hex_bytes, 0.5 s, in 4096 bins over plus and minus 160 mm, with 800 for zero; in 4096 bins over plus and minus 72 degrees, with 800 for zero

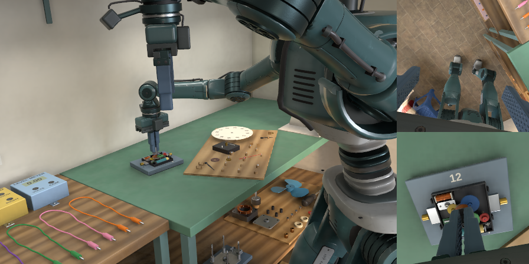R -184 507 1353, 0 100 0, 77 0 64, 5. L -63 161 694, 0 100 0, -3 0 100, 110. Base. Camera 571, -2 32 95, 100 5 0

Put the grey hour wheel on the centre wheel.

7FE7FD84A800800800F41800800800800800800000800800800
